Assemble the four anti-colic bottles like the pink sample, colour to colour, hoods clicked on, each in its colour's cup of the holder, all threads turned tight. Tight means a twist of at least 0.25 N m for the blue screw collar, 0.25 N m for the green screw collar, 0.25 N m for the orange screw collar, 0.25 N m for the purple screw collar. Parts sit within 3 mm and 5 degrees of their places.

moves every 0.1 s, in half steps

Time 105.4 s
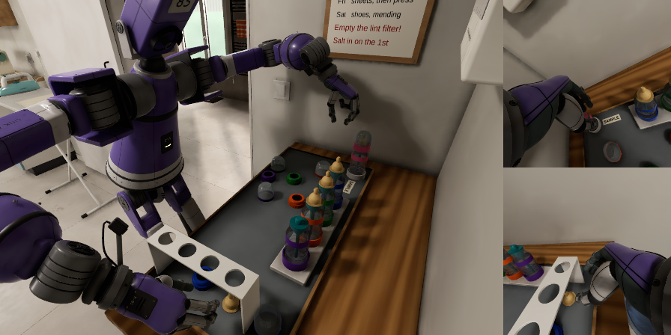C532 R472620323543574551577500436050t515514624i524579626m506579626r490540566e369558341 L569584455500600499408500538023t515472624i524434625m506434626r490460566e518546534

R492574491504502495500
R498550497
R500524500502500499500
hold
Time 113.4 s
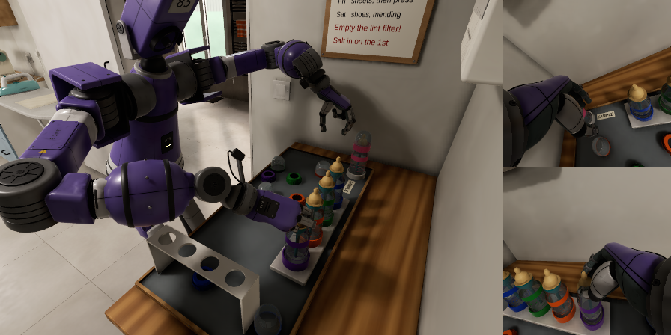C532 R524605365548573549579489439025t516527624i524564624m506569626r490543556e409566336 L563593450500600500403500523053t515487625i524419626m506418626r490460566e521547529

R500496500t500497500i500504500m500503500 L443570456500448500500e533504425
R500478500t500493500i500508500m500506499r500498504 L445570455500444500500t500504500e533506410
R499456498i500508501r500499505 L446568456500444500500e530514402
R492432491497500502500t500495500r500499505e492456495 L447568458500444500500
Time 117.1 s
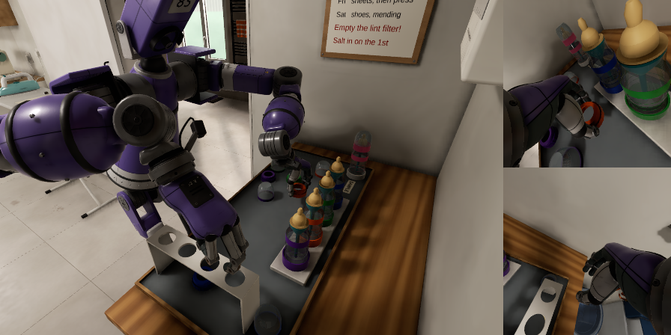C532 R485585322501600500574500433042t515518624i524575625m507575625r490540566e391546336 L534629426500600500427500432050t515487624i524422625m507422625r490459559e528559479

Re498492501 L501368476500496500500i499510498m499512497r500499497e485362476
L503370460501494502500e468364461
L504378443500494500500e464404452
L507402417502494499500r500499499
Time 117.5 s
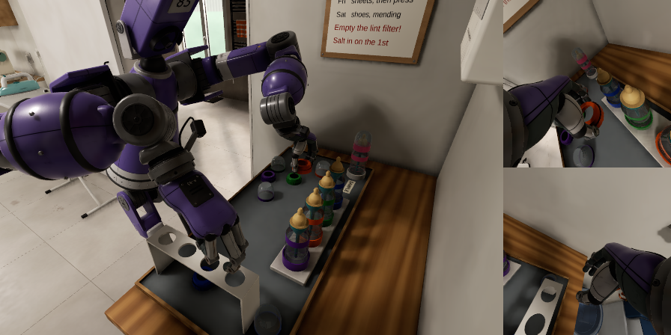C532 R485585322501600500574500433042t515518624i524575625m507575625r490540566e391545336 L535602418500600499429499429050t515487624i524422625m506422625r490458557e523534472

L509426395
L508454379500496500500
R499500498 L507480377500496500500
L506516394e442560395
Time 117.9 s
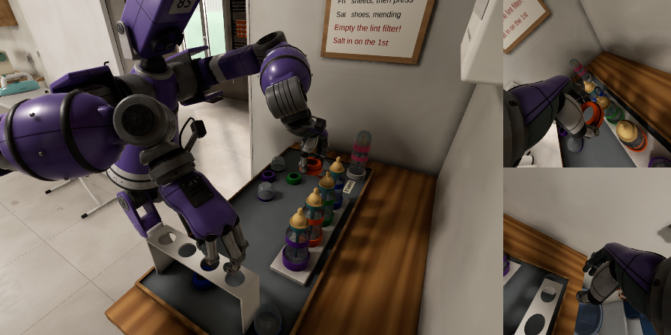C532 R485585322500600500574500433042t515518624i524575625m507575625r490540566e391546336 L537591395499600500432500427050t515487624i524422625m506422625r490458556e512534450

L506548416499498498500e449582416
L504568455e472578452
L503564482e491556482
L503542498
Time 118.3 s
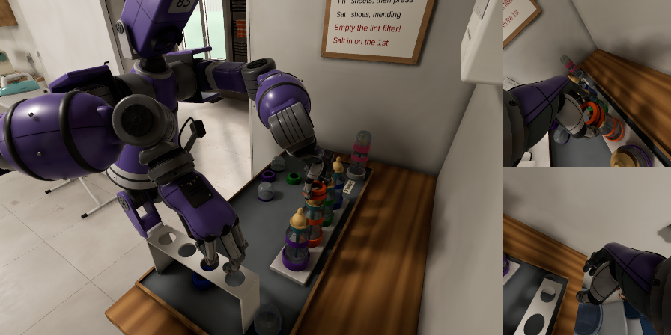C532 R485584322501600500574500433042t515518624i524575625m507575625r490540566e391545336 L537601384499600500433500426050t515487624i524422625m506422625r490458556e505548438

hold
hold
L500502500
hold
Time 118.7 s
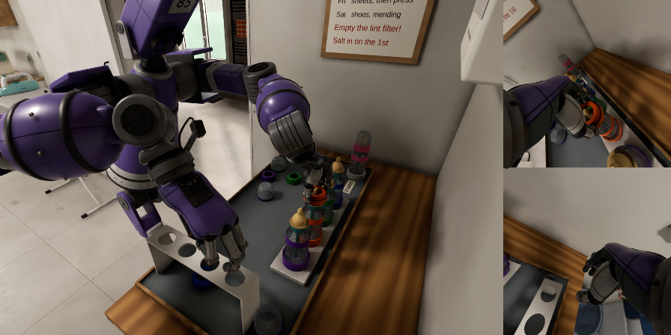C532 R485584322501600500574500433042t515518624i524575625m507575625r490540566e391545336 L537604384500600500433500426050t515487624i524422625m506422625r490458556e506550438

hold
L501504502
L502510503
L501514502
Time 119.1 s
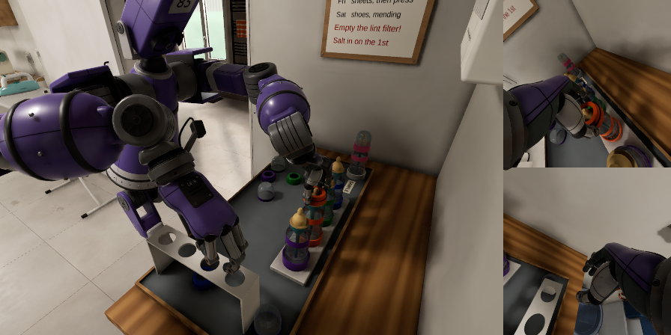C532 R485585322501600500574500433042t515518624i524575625m507575625r490540566e391546336 L537605384500600500433500426050t515487624i524422625m506422625r490458556e506550438

L501518502501500502500
L500518500
L500516500
L500512500
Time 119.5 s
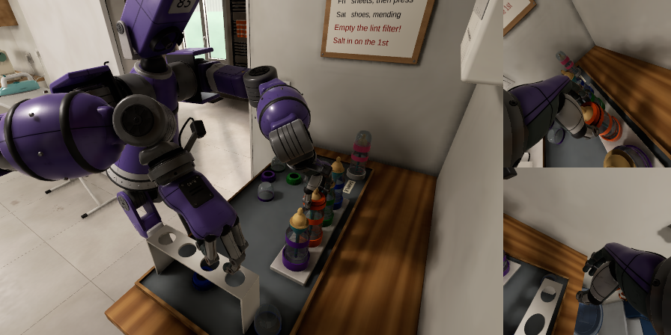C532 R485585322501600500574500433042t515518624i524575625m507575625r490540566e391546336 L537608384499600500433500426050t515487624i524422625m506422625r490458556e506552438

L500510500e501516502
L500508500
L500506500
hold
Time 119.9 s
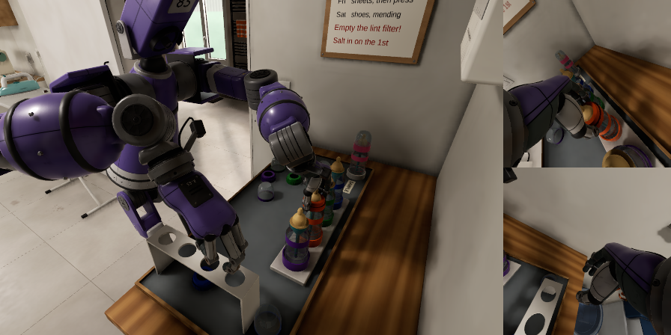C532 R485584322501600500574500433042t515518624i524575625m507575625r490540566e391545336 L537610384499600500433500426050t515487624i524422625m506422625r490458556e506554438

hold
L502506499500528500500i498511499m501511498r500499500
L502506499500556500500
L500506500500582500500
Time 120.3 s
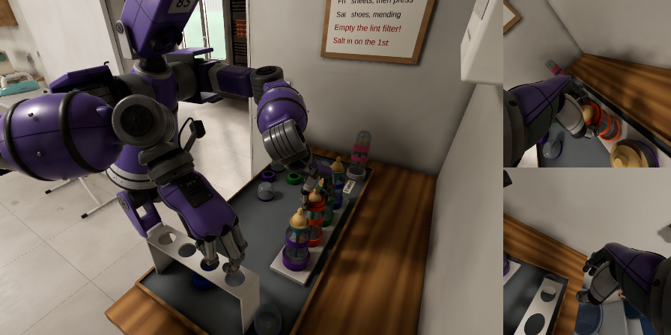C532 R485585322501600500574500433042t515518624i524575625m507575625r490540566e391545336 L538610384500600501416500446050t515487624i523422625m506422625r490457556e510553443

L500506500500596500500e558476579
L500506500500604500500
L500506500501608502500
L500506500501608502500e542490592
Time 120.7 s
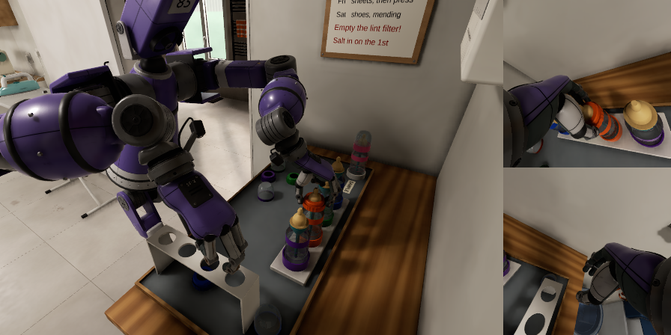C532 R485584322501600500574500433042t515518624i524575625m507575625r490540566e391546336 L537610384500600501401500515050t515488624i523422625m506422625r490457556e521549460

L500506500500606500500
L498506501500608500500e529500586
L498508501500604500500
L498506501498600501500
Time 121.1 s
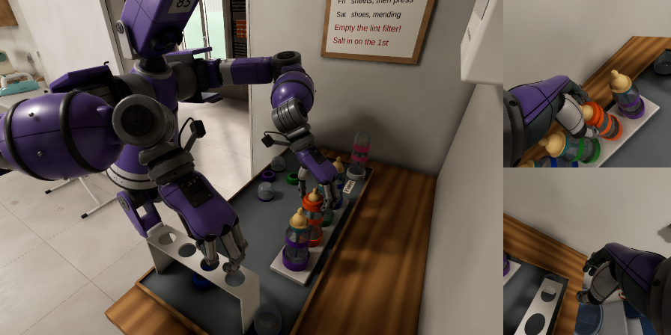C532 R485585322501600500574500433042t515518624i524575625m507575625r490540566e391545336 L537610384501600501437500578050t515488624i523422625m506422625r490457556e527549476

L501506502498594501500e510508541
L501506502500590500500
L500506500500584500500
L500506500500584500500
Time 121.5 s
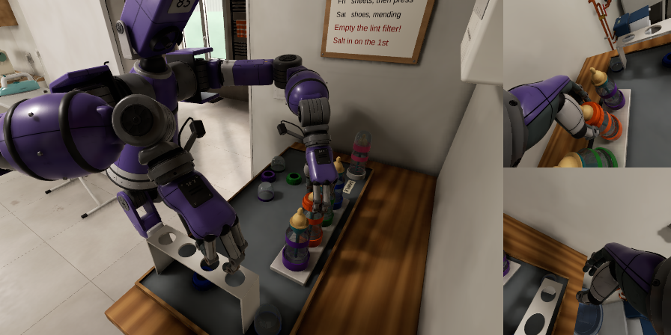C532 R485585322501600500574500433042t515518624i524575625m507575625r490540566e391545336 L537610384501600500494500600050t516487624i523422625m506422625r490457556e528552481

L503506501500588500500e496566474
L501506502501594502500
L501508502501598502500t499477496
L501508502500596500500
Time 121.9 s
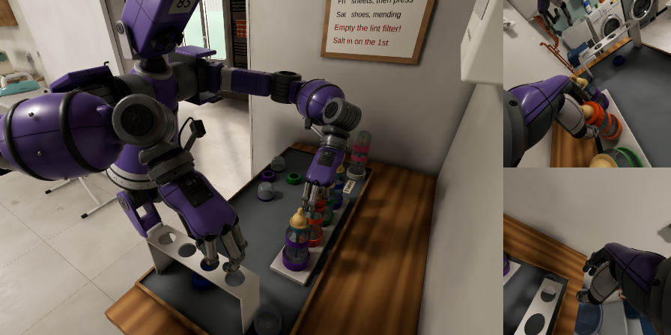C532 R485584322501600500574500433042t515518624i524575625m507575625r490540566e391546336 L537610384501600500557500582050t516487624i523422625m506422625r490457556e526562472

L501506502500584500500
L500506500501562502500t499478497i499510499
L500504500500538500500t499490499i500505499m500505499
L501502502t501500500i500499500m500501500
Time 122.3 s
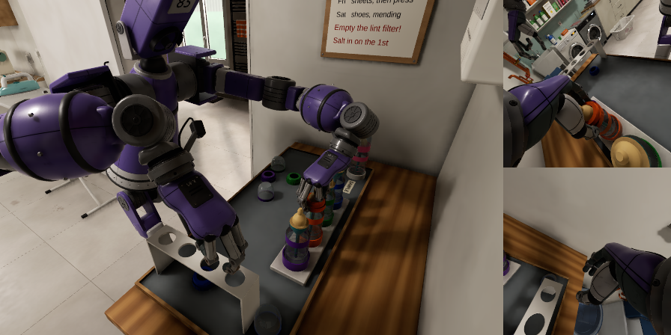C532 R485585322501600500574500433042t515518624i524575625m507575625r490540566e391546336 L537610384500600499584501555051t516488624i524421625m506421626r490457556e519562455

L501494502502488499500t500501500m500499500
L502486499503460501500t500502500i500498500m500498500
L501484502501432502500t500502500i500498500m500498500e542496592
L501490502500412500500t500503500i500497500m500497500e541490605
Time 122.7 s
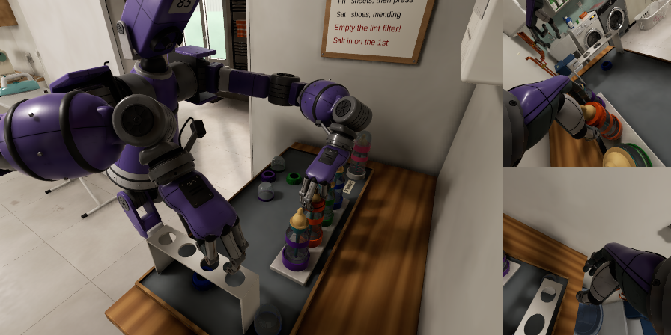C532 R485584322501600500574500433042t515518624i524575625m507575625r490540566e391545336 L538608384501600501560499580056t516490624i524419625m506419626r490457556e524562465

L499498503500402500500t500504500i500495500m500494500r500502504e532484598
L497502499498404501500t499502500r500503506
L497498499497408502500r500503507
L497498499498412501500r500501506
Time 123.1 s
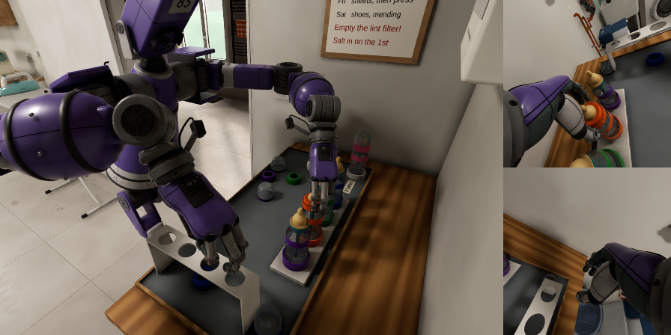C532 R485584322501600500574500433042t515518624i524575625m507575625r490540566e391545336 L537608384500600500497500600064t515493624i524414625m506414626r490460562e528557481

L497500499498414501500
L499500498498412501500
L499500498498408501500r500500501
L501500497500404500500r500500501
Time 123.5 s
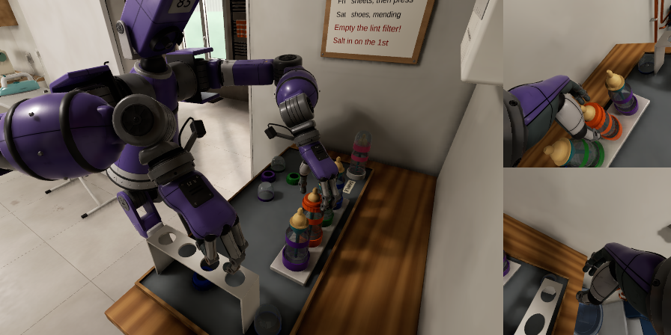C532 R485584322501600500574500433042t515518624i524575625m507575625r490540566e391545336 L537608384500600500438500579064t515493624i524414625m506413626r490460565e528551480

L501500497500400500500
L502500499500400500500e479492426
L502500499500396500500
L500500500502398499500
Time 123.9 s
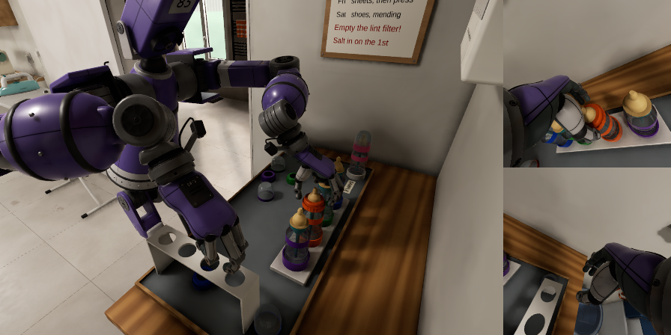C532 R485585322501600500574500433042t515518624i524575625m507575625r490540566e391546336 L537608384500600499402500519064t515493624i524414625m506413626r490460566e524550466

L497500499503396501500e456508409
L499500498501396502500
L500500500500396500500t500498500i500502500m500502500
L498502501501402502500t500495500i500505500m500505500
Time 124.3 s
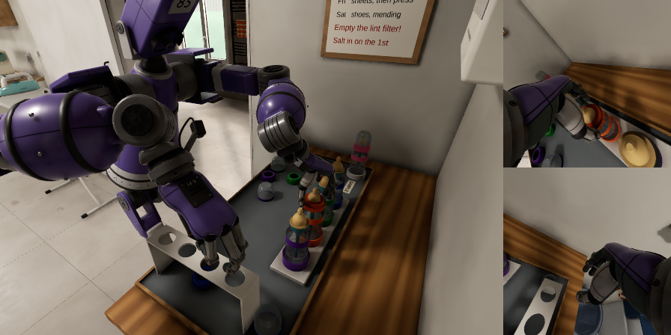C532 R485584322501600500574500433042t515518624i524575625m507575625r490540566e391546336 L537608384500600499414500448062t515492624i524415625m506414626r490460566e515553448

L498502501501406502500t500495500i500505500
L498502501503422501500t500499500i500501500m500501500
L497502499502440499500t500493500i500503500m500503499r500500499
L500500500502464499500t500498500m500503500r500500501
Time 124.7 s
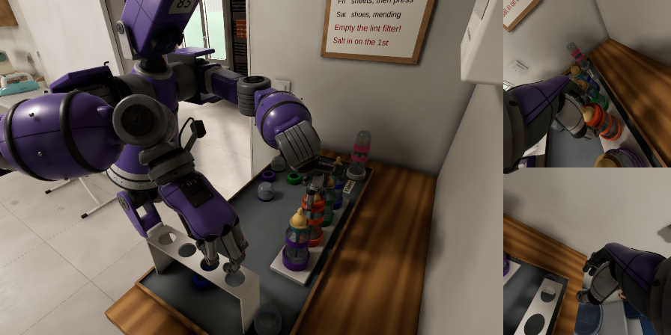C532 R485585322501600500574500433042t515518624i524575625m507575625r490540566e391546336 L537608384500600500450500413053t515487624i524419625m506418625r490460566e500557433

L501500502500484500500t500496500i500505500m500505500r500500501
Lt500496500i500505500m500505500r500500501
Li500505500m500505500
Lt500499500i500501500m500501500r500500499
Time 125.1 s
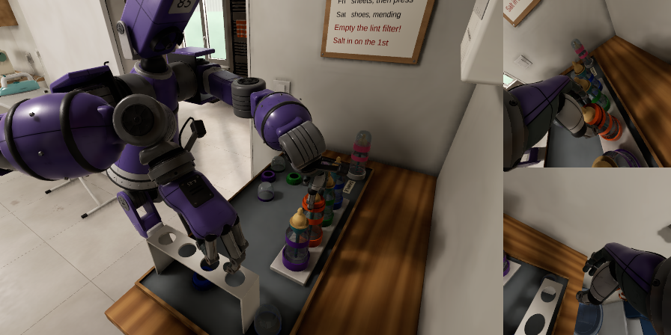C532 R485584322501600500574500433042t515518624i524575625m507575625r490540566e391546336 L537608384499600500454500411047t515485625i524423625m506423626r490460566e497557430

Lt500491499i499504500m500504499r500500498
Lt501482497i499507499m500508498r500500497
Lt501478495i499510498m500510497r500500497
Lt501479496r500500497
Lt501478496i499512498m500513497r500500497
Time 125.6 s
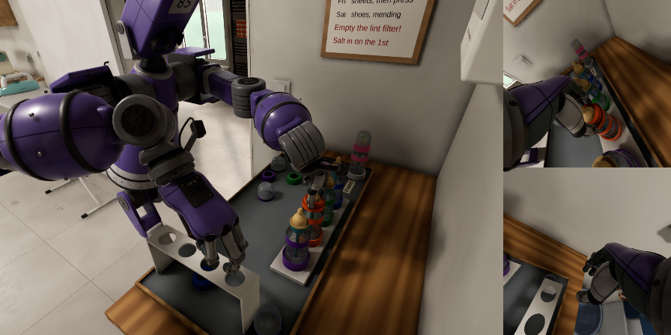C532 R485585322501600500574500433042t515518624i524575625m507575625r490540566e391546336 L537608384500600500454500411044t515483624i524424625m506423625r490460562e497557430

Lr500500497
Lr500500497
hold
L502504499500512500500t502477495i499510498r500499497
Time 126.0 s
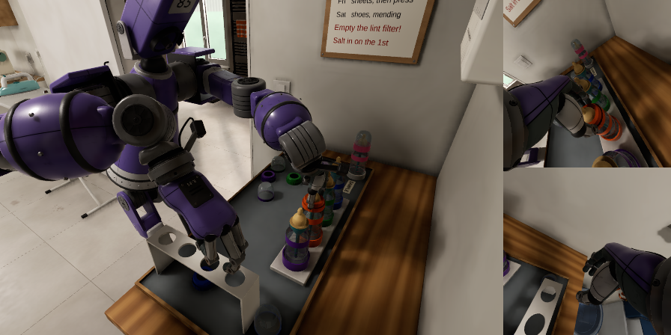C532 R485585322501600500574500433042t515518624i524575625m507575625r490540566e391546336 L537607384499600500453500412044t515483624i524425625m506423626r490460559e497557430

L501506497499534498500e550492541
L500508500500554500500
L499508503500576500500r500499498
L498508501500592500500
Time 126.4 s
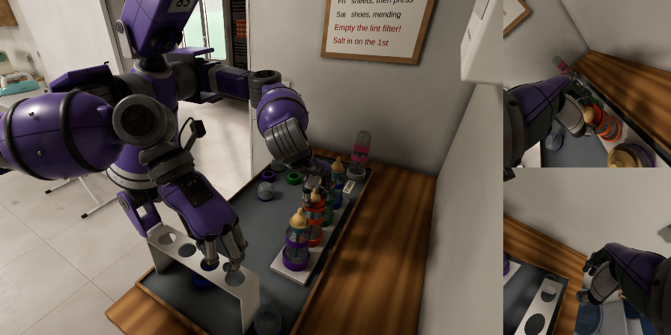C532 R485585322501600500574500433042t515518624i524575625m507575625r490540566e391545336 L537608384501600500421501439044t515483624i524425625m506423625r490458556e508555441

L498508501498602501500e570480583
L498508501499602503500e558478584
L498508501501604502500e552484588
L498508501501602502500e544492588
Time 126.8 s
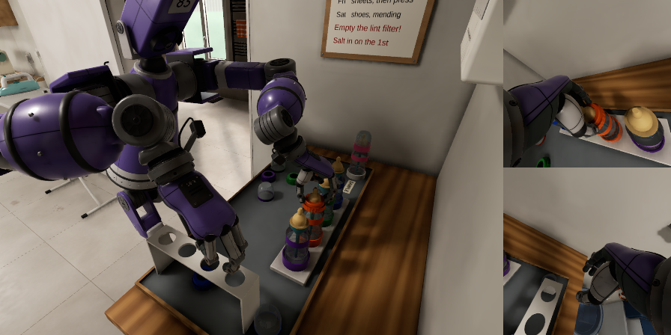C532 R485585322501600500574500433042t515518624i524575625m507575625r490540566e391545336 L537608384501600500400501507044t516483624i524425625m506423625r490458556e521551458

L498508501499602503500e537498588
L499508503499604503500e532504587
L499508503501604502500e525510579
L501508502501604502500e519514566
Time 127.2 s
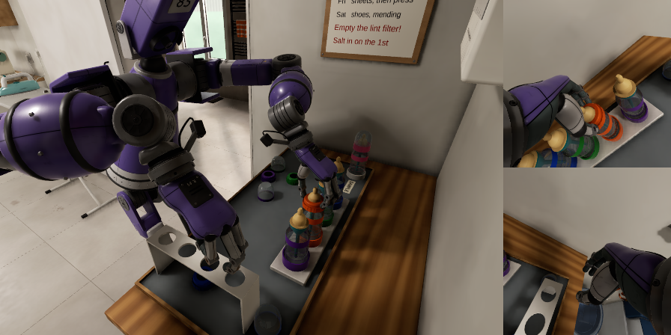C532 R485585322501600500574500433042t515518624i524575625m507575625r490540566e391545336 L537608384501600500430501571044t516483624i524425625m506423625r490458556e527550475

L500508500501598502500e511514550
L501508502499592503500
L501508502499588503500
L503508501501586502500
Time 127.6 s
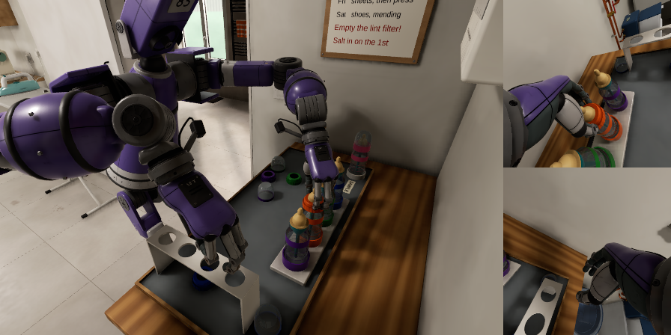C532 R485585322501600500574500433042t515518624i524575625m507575625r490540566e391545336 L537608384500600500487500599044t516483624i524425625m506423625r490458556e529554482

L503508501501590502500
L501508502501592502500
L501508502501596502500
L501508502502596499500
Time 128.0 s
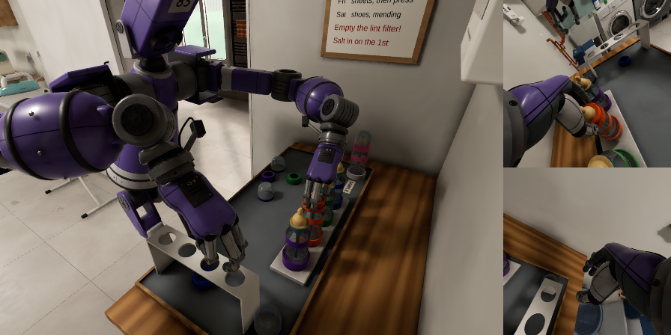C532 R485584322501600500574500433042t515518624i524575625m507575625r490540566e391545336 L537608384500600499549501587044t516483624i524425625m506423625r490458556e527561474

L502508499502592499500
L500508500503574501500
L500508500503550501500t500484497i499507499m500509498r500499500
L501504502502526499500t500495500i500502500m500503500r500499500
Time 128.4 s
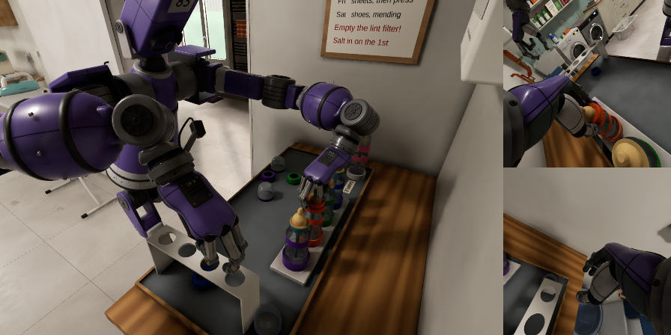C532 R485584322501600500574500433042t515518624i524575625m507575625r490540566e391545336 L537608384499600499583501556044t516483624i524425625m506423625r490457556e519561455

L501500502502504499500t500501500i500499500m500499500r500501500
L503500501502472499500t500501500i500499500m500498500r500501500e528502548
L501502502502444499500t500501500i500498500m500497500
L500502504500420500500t500502500i500498500m500497500
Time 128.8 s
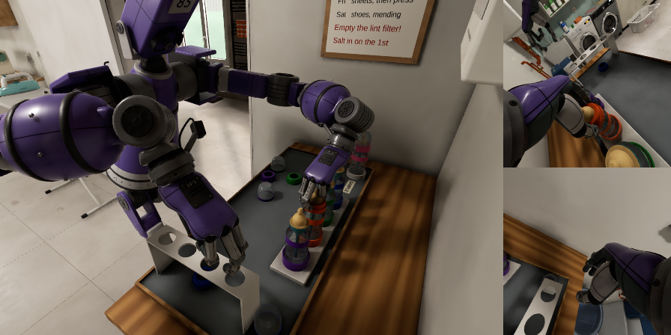C532 R485585322501600500574500433042t515518624i524575625m507575625r490540566e391546336 L537608384501600500566499575049t516485624i524423625m507420625r490458556e523561462

L499500503500408500500t500506500i500493500m500494500r500500502e535492603
L500502500498406501500i499491500m500493500r500501505
L499500498498410501500t499504500i499494500r500500507
L497502499498412501500m500499500r500501506e509458540
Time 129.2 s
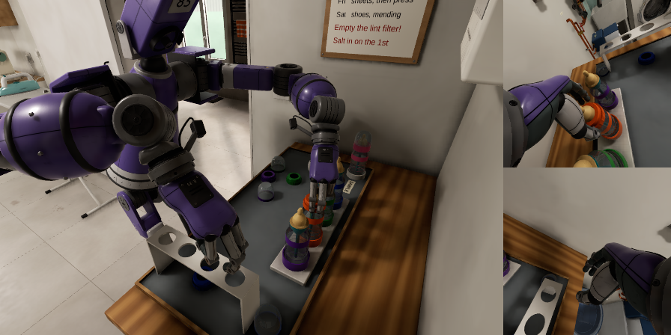C532 R485585322501600500574500433042t515518624i524575625m507575625r490540566e391545336 L537608384500600501507499600061t516491624i523415625m507414625r490459561e528558480

L497498499498414501500r500501505
L497498499498412501500e499470503
L500500500498412501500r500500502
L501500497498406501500
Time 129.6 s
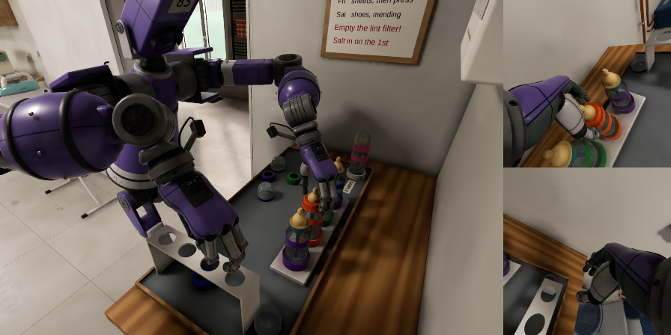C532 R485584322501600500574500433042t515518624i524575625m507575625r490540566e391545336 L537608384500600500447500585061t515491625i523415625m507415625r490460565e528551481

L502500499500402500500r500500501
L501500497500400500500e482488431
L501500497500396500500
L502500499500398500500
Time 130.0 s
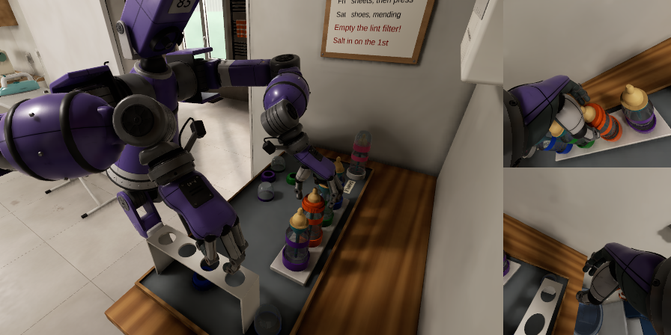C532 R485585322501600500574500433042t515518624i524575625m507575625r490540566e391545336 L537608384500600499404500530061t515491625i523415625m507415625r490460566e525550469

L500500500502398499500e461504413
L498500501503396501500
L497500499501396502500
L497502499501396502500t500496500i500504500m500504500
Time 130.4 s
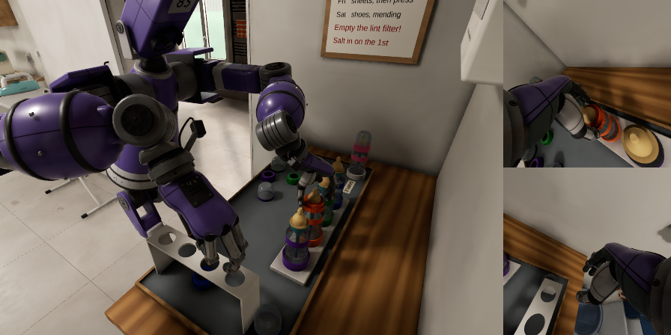C532 R485585322501600500574500433042t515518624i524575625m507575625r490540566e391545336 L537608384500600499409500459061t515491625i523415625m507415625r490460566e516552451

L497502499501404502500i500505500m500505500
L497502499501410502500t500498500i500501500m500501500
L498502501502430499500t500492499i500504500m500504499r500500499
L498502501502450499500t500497500m500503500r499500500
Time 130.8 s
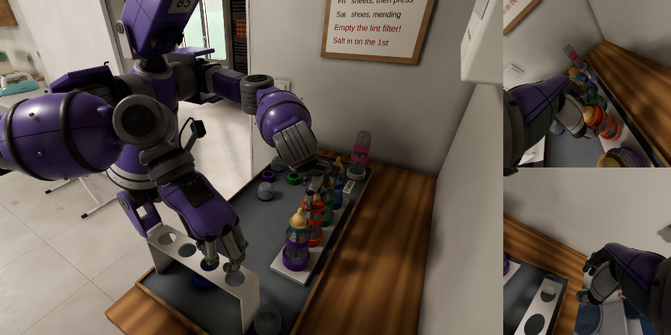C532 R485585322501600500574500433042t515518624i524575625m507575625r490540566e391545336 L537608384500600500447500415051t515485624i523419625m507419625r490460566e502556435

L500500500500472500500t500496500i500505500m500505500r500500501
Lt500496500i500505500m500505500r500500501
L503500501t500496500i500505500m500505500
Li500502500m500502500r500500499
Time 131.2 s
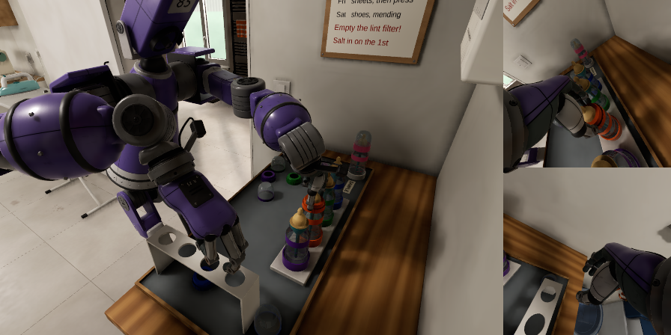C532 R485584322501600500574500433042t515518624i524575625m507575625r490540566e391545336 L537608384500600500454500411046t515485625i523424626m506423626r490460566e496557430

Lt501487498i500505499m500505498r500500497
Lt501479496i499508498m500509497
Lt502478495i499509498r500500497
Lt502478495i499511498m499512497r500500497
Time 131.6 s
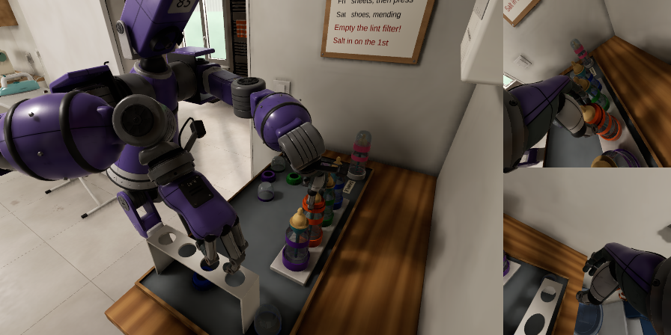C532 R485585322501600500574500433042t515518624i524575625m507575625r490540566e391545336 L537608384500600500454500411044t515482624i524424625m507422625r490460563e497557430

hold
Lt502479496r500500497
Lr500500497
hold
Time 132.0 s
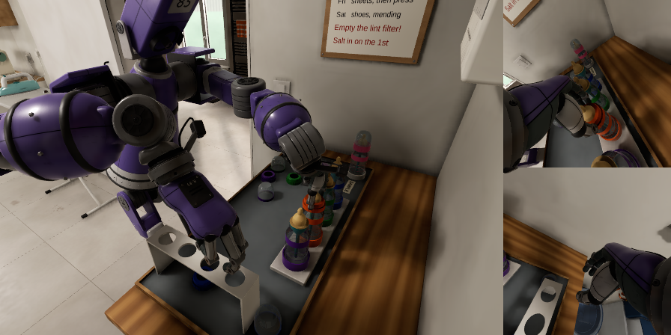C532 R485585322501600500574500433042t515518624i524575625m507575625r490540566e391545336 L537608384500600500454500411044t515482624i524424625m506423625r490460559e497557430

Lr500499497
L500502500500502500500t502475494i499513498m500514496
L500506500500524500500t503463488i498519496m500520494
L500512500500550500500t504461487i498520496m500521494r500499499
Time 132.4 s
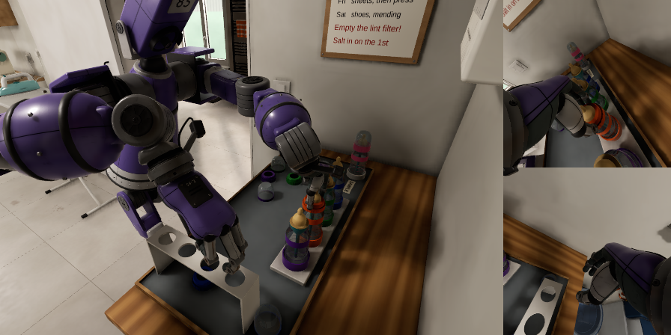C532 R485584322501600500574500433042t515518624i524575625m507575625r490540566e391545336 L537608384500600500444500417043t515482624i524425625m506423625r490459557e500557433

L500516500500576500500t504460486i498520495
L502522499498594501500m500522493r500499499
L500526500499604503500
L500528500499606503500
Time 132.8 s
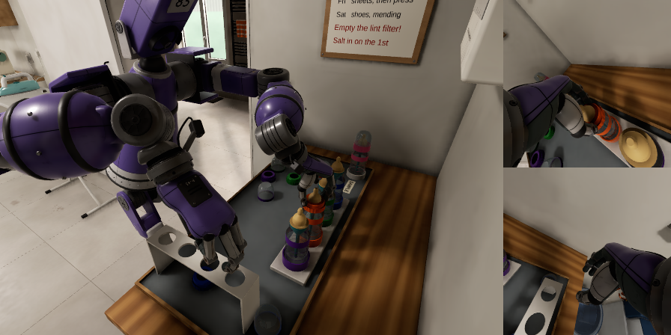C532 R484584322501600500574500433042t515518624i524575625m507575625r490540566e391545336 L537609384502600500405501468043t514483624i524425625m506423624r490458556e515555449

L500530500500606504500
L500530500500606504500
L498532501502606503500
L498532501502604503500m499520494r500499500
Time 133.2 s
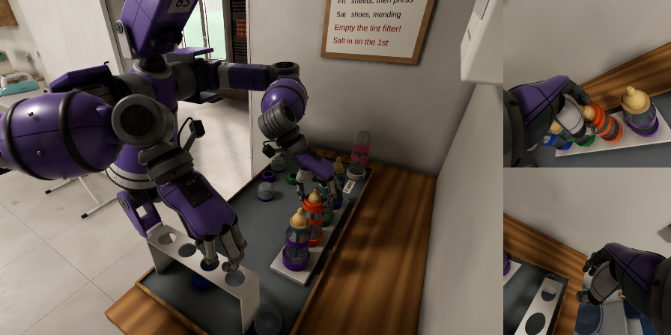C532 R484585322501600500574500433042t515518624i524575625m507575625r490540566e391545336 L537609384502600499409502541043t514483624i524426625m506423624r490458556e525555467

L498534501502606503500
L499534503502606503500
L500536504504606502500
L503536505504602502500
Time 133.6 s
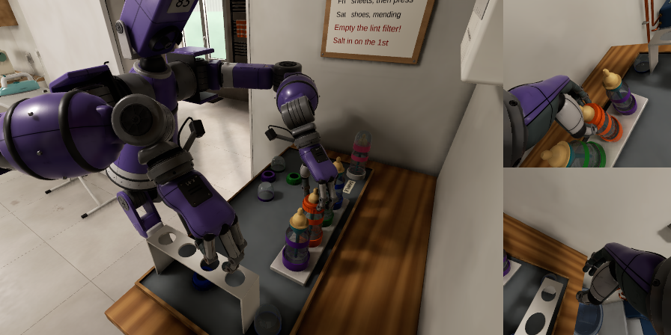C532 R484584322501600500574500433042t515518624i524575625m507575625r490540566e391545336 L537609384502600499460501592043t514483624i523426625m506423624r490457556e528557481

L502536503502584503500
L502538503502562503500
L502538503504548502500
L501538502506546501500
